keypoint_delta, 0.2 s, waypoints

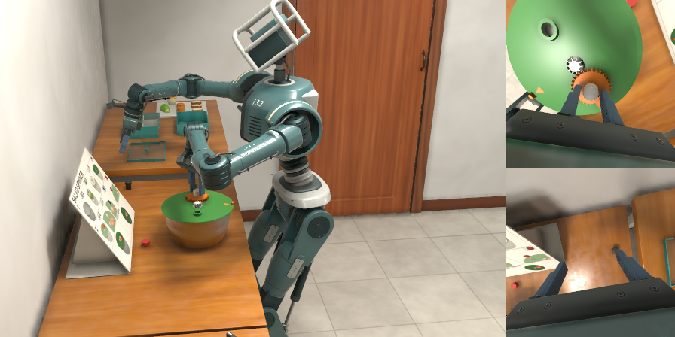R -488 788 2091, -34 94 -6, -17 0 98, 90. L -188 850 1831, 1 100 -1, -75 1 67, 36. Base. Camera 1007, 0 39 92, 100 0 0

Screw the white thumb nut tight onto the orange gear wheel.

R500500500 L500500500488500478512500521 B500500500
